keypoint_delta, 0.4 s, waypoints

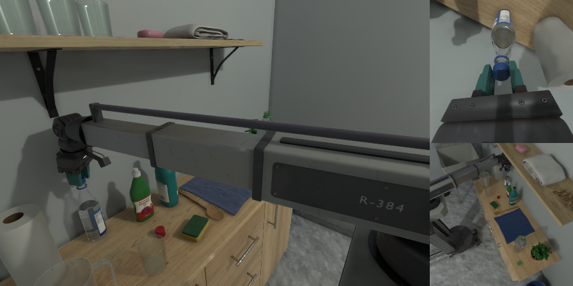R -449 359 595, -20 98 10, -6 9 -99, 30. Base. Camera 608, -1 39 92, 100 4 0

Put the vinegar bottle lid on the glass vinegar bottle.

R486502506522508458526500518 B499500500
